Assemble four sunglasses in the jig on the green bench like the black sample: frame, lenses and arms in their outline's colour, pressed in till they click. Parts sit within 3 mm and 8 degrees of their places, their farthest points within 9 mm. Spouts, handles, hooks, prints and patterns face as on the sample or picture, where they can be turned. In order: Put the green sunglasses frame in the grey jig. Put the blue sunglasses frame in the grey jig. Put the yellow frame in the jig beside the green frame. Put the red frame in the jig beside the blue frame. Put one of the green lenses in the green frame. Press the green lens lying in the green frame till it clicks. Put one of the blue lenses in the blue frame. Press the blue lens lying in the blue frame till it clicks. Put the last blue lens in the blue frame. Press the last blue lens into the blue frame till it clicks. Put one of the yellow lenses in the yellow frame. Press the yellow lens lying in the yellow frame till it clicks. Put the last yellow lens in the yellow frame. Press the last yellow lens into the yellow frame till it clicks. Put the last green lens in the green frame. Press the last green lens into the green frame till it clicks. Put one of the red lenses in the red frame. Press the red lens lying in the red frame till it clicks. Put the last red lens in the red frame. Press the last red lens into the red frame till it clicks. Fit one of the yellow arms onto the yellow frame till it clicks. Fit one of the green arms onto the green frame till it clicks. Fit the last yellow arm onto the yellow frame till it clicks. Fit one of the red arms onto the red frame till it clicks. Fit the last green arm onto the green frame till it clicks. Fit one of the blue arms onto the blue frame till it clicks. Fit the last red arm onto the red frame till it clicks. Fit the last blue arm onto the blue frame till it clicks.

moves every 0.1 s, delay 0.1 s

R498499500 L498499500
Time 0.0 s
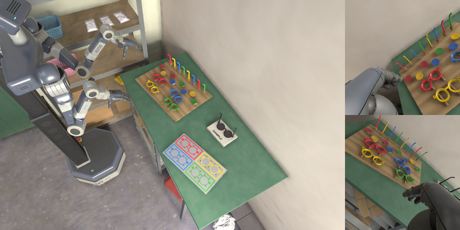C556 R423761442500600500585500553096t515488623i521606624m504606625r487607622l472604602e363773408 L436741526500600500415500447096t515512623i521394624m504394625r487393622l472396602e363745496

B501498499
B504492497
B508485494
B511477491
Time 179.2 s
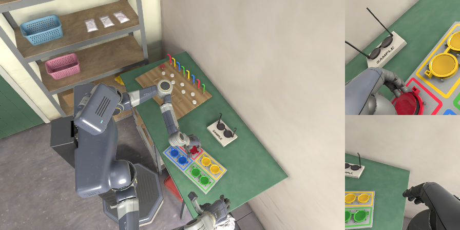C556 R545742296491592538595497532096t515488623i521606624m504606625r487607622l472604602e468744246 L536811390500600500411500455042t515482624i524425625m506425625r490460564l479461557e491740451

Lt500502500i500497500m500498500
Lt500503500i500496500m500496500
L499499500m500497500
Lt500501500i500498500r500500501l500500501
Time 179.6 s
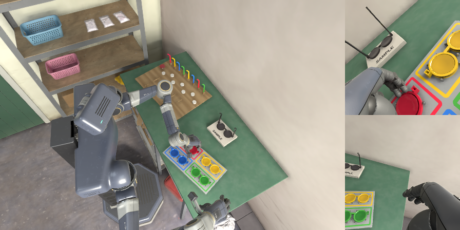C556 R545742296491592538595497532096t515488623i521606624m504606625r487607622l472604602e468744246 L536812390500600500411500455047t515485624i524422625m506422625r490460564l479461557e491740451

Lm500499500r500500502
Ll500500502
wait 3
Lt500499500i500501500m500501500
L499498501t500497500r500500499l501500499
L499496501i500503500m500504500r500500501l501500500
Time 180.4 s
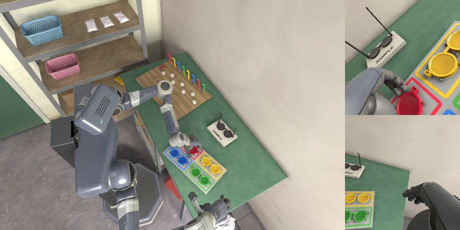C556 R545742296491592538595497532096t515488623i521606624m504606625r487607622l472604602e468744246 L536811390500600500411500455048t515485624i524422625m506422625r490460566l478461559e491740451

Lt500489500i500511500m500511500
Lt500489500i500512500m500512500r500500501
Lt500489500i500512500m500511500
Lt500497500i500506500
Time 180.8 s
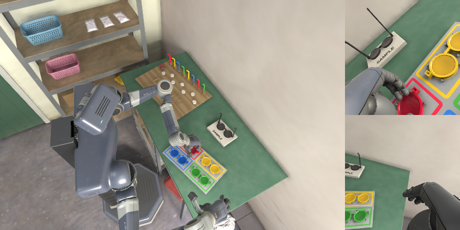C556 R545742296491592538595497532096t515488623i521606624m504606625r487607622l472604602e468744246 L536811390500600500411500455024t515473624i524434626m506434626r490460566l479461559e491740451

Lt500497500i500503500
Lt500501500
Lt500499500i499502500m500502500r500500499l500500499
Lt500498500i500501500m500501500r500499500l500500501
Li500501500r500500499l500500499
Li500499500r500500501l500500501
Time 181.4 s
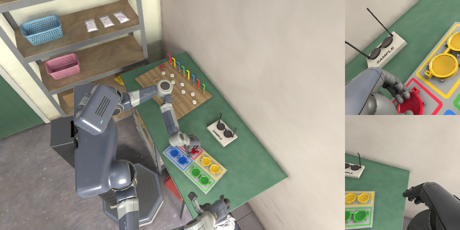C556 R545742296491592538595497532096t515488623i521606624m504606625r487607622l472604602e468744246 L536811390500600500411500455017t516470624i524438626m506438626r490460566l479461559e491740451

hold
hold
L499503501e501498498
L499507502r500500499
L499509502
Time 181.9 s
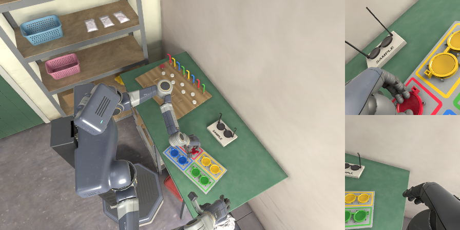C556 R545742296491592538595497532096t515488623i521606624m504606625r487607622l472604602e468744246 L537812390501600500411501455017t515470624i524437625m506438625r490460567l479461560e491740451

L499512502t500499500m500499500
L498516502
L498519501t500498500
L499519502
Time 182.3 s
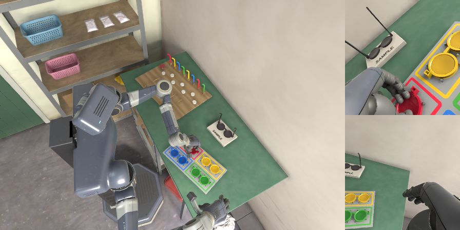C556 R544742296491592538595496532096t515488623i521606624m504606625r487607622l472604602e468744246 L537812390502600499411501455017t515470624i523437625m506438625r490460566l479461560e491741451

hold
Li500501500m500501500r500500499l500500499
L498519502r500500498l500500498
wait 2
L498514502
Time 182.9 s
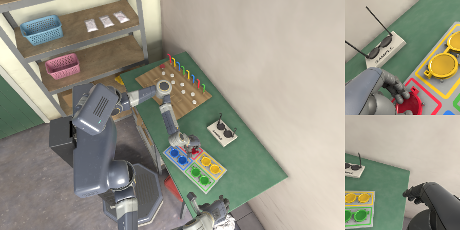C556 R544742296491592538595496532096t515488623i521606624m504606625r487607622l472604602e468744246 L537812390501600499411501455017t514471624i523438625m506439625r490460564l478461558e491741451

L498508502
L498503502
L498498502m500499500r500499499l501500499e501494499
L498491501t500503500i501495501m500495501r500499500l501500500
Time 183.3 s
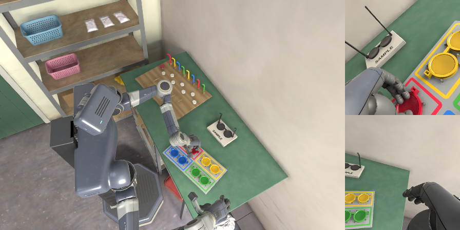C556 R545742296490592538595497532096t515488623i521606624m504606625r487607622l472604602e468744246 L537812390500600500411500455016t515470624i523438625m506439625r490460564l479461558e491740451

L497485502t500512500i501487501m500486501r500500501l500500501
L494481512500498500500t500517500i500482500m500482500r500500502l500500502
L492480524500496500500t500514500m500486500
L489485537500494500500r500500501e484488528
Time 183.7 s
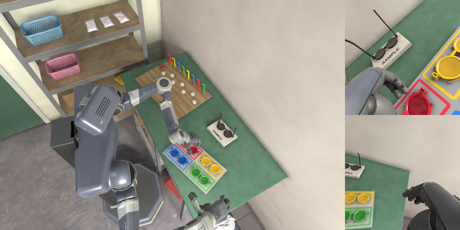C556 R545742296491592538595496532096t515488623i521606624m504606625r487607622l472604602e468744246 L535804396500600500412500452048t515485625i524421626m506421625r490460565l479461559e488736456

L487493545500493500500e480492531
L485497549500492500500i500499500e475495535
L484499551500492500500e471495535
L485499552500492500500e469493532
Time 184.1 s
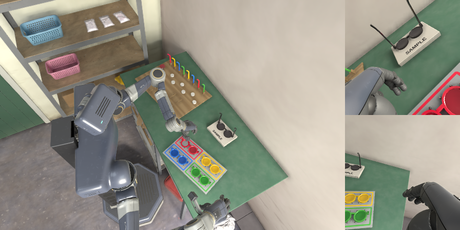C556 R545742296491592538595497532096t515488623i521606624m504606625r487607622l472604602e468744246 L529802417500600500419500442053t515488624i523419625m506419626r490460566l479461560e477732472

L484500552500491500500e466495531
L484499552500491500500e464495528
L485499552500492500500e462496525
L485499552500492500500e460494523
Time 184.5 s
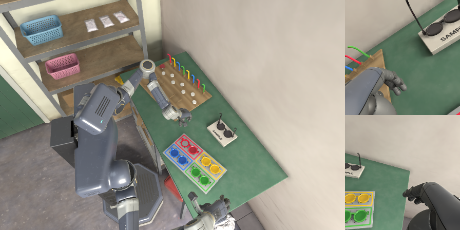C556 R545742296491592538595497532096t515488623i521606624m504606625r487607622l472604602e468744246 L522802440500600500427500432054t515488624i523419626m506419626r490460566l479461560e460730485

L484500552500492500500e459494520
L484500552501492500500e460495516
L485499552501491500500e461495513
L485499551500491500500e462494510
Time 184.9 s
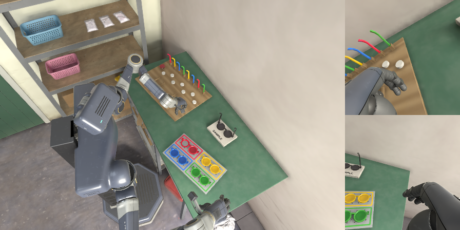C556 R545742296491592538595497532096t515488623i521606624m504606625r487607622l472604602e468744246 L516802460500600500435500424054t515488624i523419626m506419626r490460566l479461560e446728491

L485499551500492500500e464494507
L485499551500492500500e466495505
L484500552500492500500e471497502
L484500552500492500500e473498501
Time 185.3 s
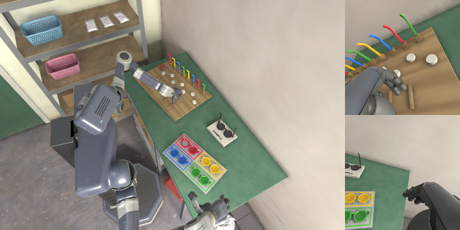C556 R545742296491592538595497532096t515488623i521606624m504606625r487607622l472604602e468744246 L509802486500600500447500415054t515488624i523419626m506419626r490460566l479461560e426725494

L485499551500491500500e477498500
L485499551501491500500e482498499
L485499551501492500500e484499499
L484499551500492500500e486501499
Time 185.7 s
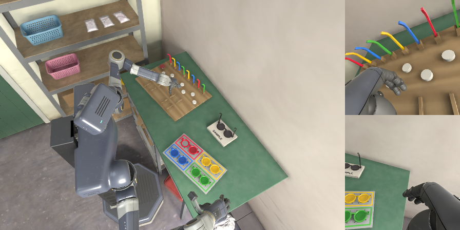C556 R545742296491592538595497532096t515488623i521606624m504606625r487607622l472604602e468744246 L502802509500600500458500409054t515488624i523419626m506419626r490460566l479461560e417724494

L484499551500491500500e489504500
L485499551500492500500e493505500
L485499551501492499500e496504500
L485499551501491500500e501507501
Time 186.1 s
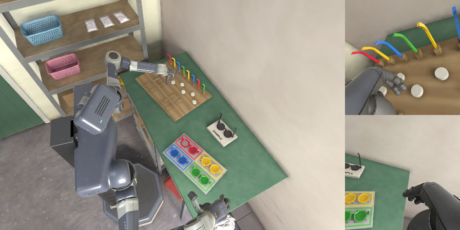C556 R545742296491592538595497532096t515488623i521606624m504606625r487607622l472604602e468744246 L495802532500600500470500405054t515488624i523419626m506419626r490460566l479461560e413726494

L485498551500491500500e503507501
L485499551500492500500e506507501
L485499551501492500500e511510502
L485499549501492500500e514510502
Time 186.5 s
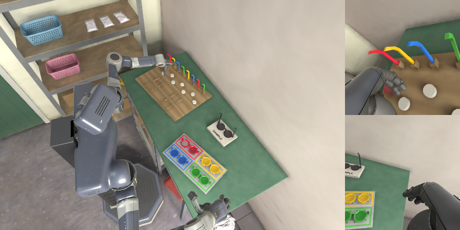C556 R545742296491592538595497532096t515488623i521606624m504606625r487607622l472604602e468744246 L489801555500600499483499401054t515488624i523419626m506419626r490460566l479461560e416730495

L485501547501492500500e518513502
L487502543501493499500e521513502
L489505536501494499500
L493509522501496500500
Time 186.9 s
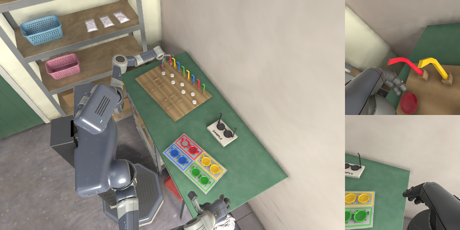C556 R545742297491592538595497532096t515488623i521606624m504606625r487607622l472604602e468744246 L483803574500600499494499400054t515488624i523419626m506419626r490460566l479461560e424735495

L497512508
L499507501
hold
hold
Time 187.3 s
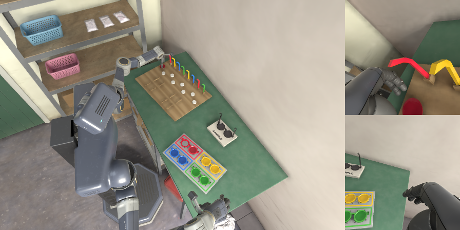C556 R545742297491592538595497532096t515488623i521606624m504606625r487607622l472604602e468744246 L483806576500600500495500400054t515488624i523419626m506419626r490460566l479461560e426738495

hold
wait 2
L500499498
hold
hold
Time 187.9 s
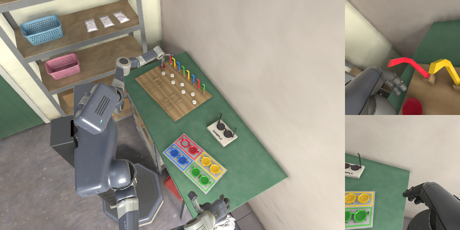C556 R545742297491592538595497532096t515488623i521606624m504606625r487607622l472604602e468744246 L483806576500600500495500400054t515488624i523419626m506419626r490460566l479461560e426738495

L499499499
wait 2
L499505498
L498511498
L498514498
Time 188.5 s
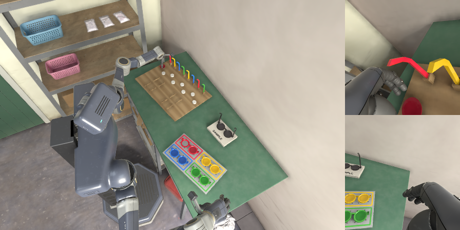C556 R545742296491592538595497532096t515488623i521606624m504606625r487607622l472604602e468744246 L483808575500600500495500400054t515488624i523419626m506419626r490460566l479461560e426739495

L499512499
L499507499
hold
hold
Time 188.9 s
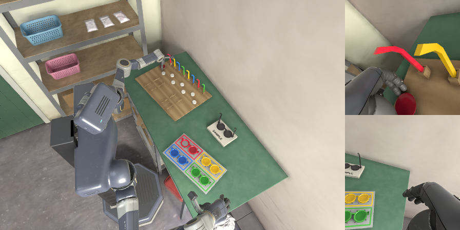C556 R545742297491592538595497532096t515488623i521606624m504606625r487607622l472604602e468744246 L482812575500600500495500400054t515488624i523419626m506419626r490460566l479461560e426741495

Lt500495500i500504500m500505500
Li500505500
Lt500495500i500505500m500506500
Lt500496500i500505500m500504500
Lt500498500i500501500m500502500
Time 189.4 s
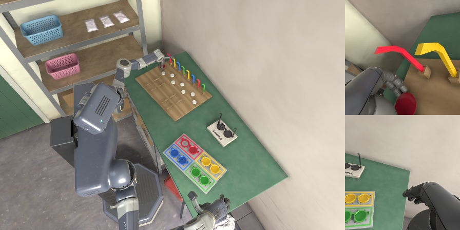C556 R545742297491592538595497532096t515488623i521606624m504606625r487607622l472604602e468744246 L482812575500600500495500400043t515483625i523424626m506425626r490460566l479461560e426741495

Lr500500499l500500499
Lt500497499i500501499m500502499l500500498
Lr500500498
Li500502500
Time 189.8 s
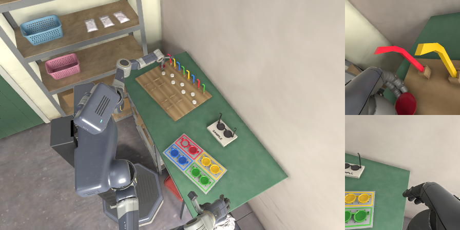C556 R545742297491592538595497532096t515488623i521606624m504606625r487607622l472604602e468744246 L482812575500600500495500400042t515482624i524425625m506426625r490460564l479461558e426741495

hold
Li500501500
hold
hold
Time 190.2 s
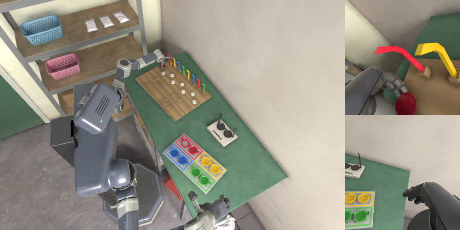C556 R545742297491592538595497532096t515488623i521606624m504606625r487607622l472604602e468744246 L482812575500600500495500400042t515482624i524426625m506426625r490460564l479461558e426741495

L499492500
L500485498
L502480489500502500500
L504478478500504500500e483480501
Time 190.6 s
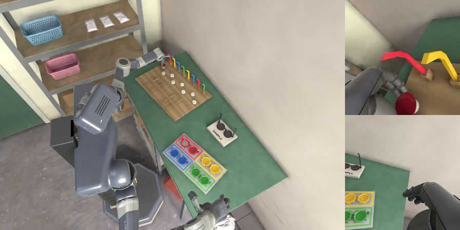C556 R545742297491592538595497532096t515488623i521606624m504606625r487607622l472604602e468744246 L483808574500600500494500400042t515482624i524426625m506426625r490460564l479461558e425740495

L506482467500506500500e478479499
L508491457500509500500e479482499
L510497451499510500500
L512498448499510500500
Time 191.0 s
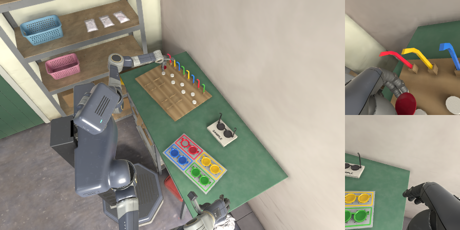C556 R545742296491592538595497532096t515488623i521606624m504606625r487607622l472604602e468744246 L487802556500600500481500402042t515482624i524426625m506426625r490460564l479461558e414730494

L512499448500511500500e489491498
L511499448500511500500e492491498
L511500447499511500500e494491498
L512499447499510500500e498494499
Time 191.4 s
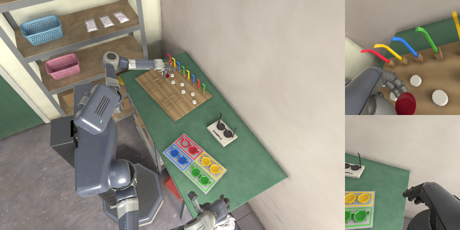C556 R545742296491592538595497532096t515488623i521606624m504606625r487607622l472604602e468744246 L493802533500600501466501406042t515482624i524426625m506426625r490460564l479461558e409726493

L512500447499510500500e501497500
L512500448499511500500e504496500
L512499448499511500500e506498501
L511499448500511500500e511499501
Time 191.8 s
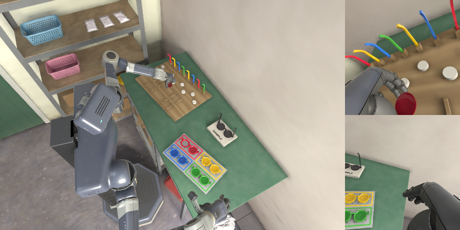C556 R545742296491592538595497532096t515488623i521606624m504606625r487607622l472604602e468744246 L498802512500600500453500412042t515482624i524426625m506426625r490460564l479461558e410724493

L511500448500511500500e513500502
L511500448499510500500e518502502
L512499448499510500500e522502502
L512500448500511500500e525503502
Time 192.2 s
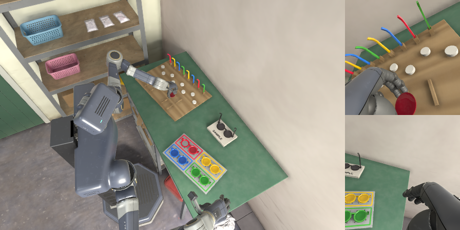C556 R545742296491592538595497532096t515488623i521606624m504606625r487607622l472604602e468744246 L504802486500600500437500422042t515482624i524426625m506426625r490460564l479461558e418724494

L511500448500511500500e528505501
L511500449500510500500e533505499
L511500448499510500500e536505497
L511499448499511500500e537507495
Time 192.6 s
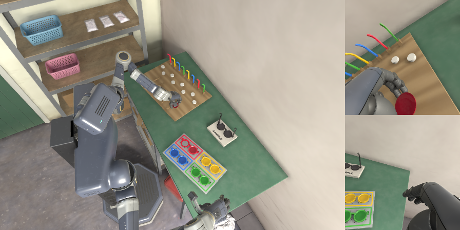C556 R545742296491592538595497532096t515488623i521606624m504606625r487607622l472604602e468744246 L510802463500600500426500433042t515482624i524426625m506426625r490460564l479461558e432726494

L511499448500511500500e541507492
L511500448500511500500e544506488
L512500448499510500500e545507484
L512499449499510500500e543507482
